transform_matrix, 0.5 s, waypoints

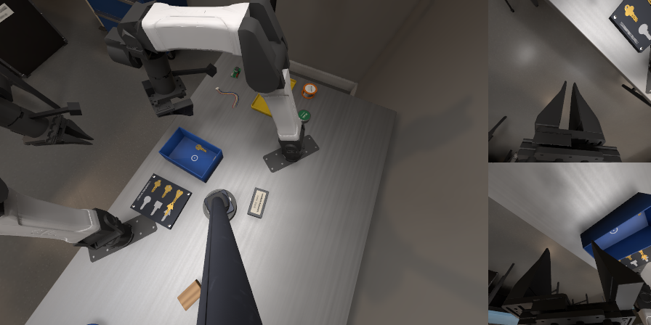R 322 -40 122, 1 11 -99, -100 -3 -1, 75. L 326 259 127, -4 -18 -98, -91 42 -5, 12. Camera -110 -25 619, 32 -16 -93, -45 -89 0
right matrix: 0.035 -0.999 0.008 0.322 -0.993 -0.034 0.114 -0.040 -0.113 -0.012 -0.993 0.122; gripper: 0.075
left matrix: -0.421 -0.906 -0.036 0.326 -0.888 0.420 -0.185 0.259 0.183 -0.046 -0.982 0.127; gripper: 0.012

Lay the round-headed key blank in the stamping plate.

right matrix: -0.250 -0.968 0.026 0.340 -0.967 0.250 0.036 -0.150 -0.041 -0.016 -0.999 0.132
left matrix: -0.604 -0.789 -0.113 0.255 -0.765 0.613 -0.197 0.116 0.225 -0.033 -0.974 0.123
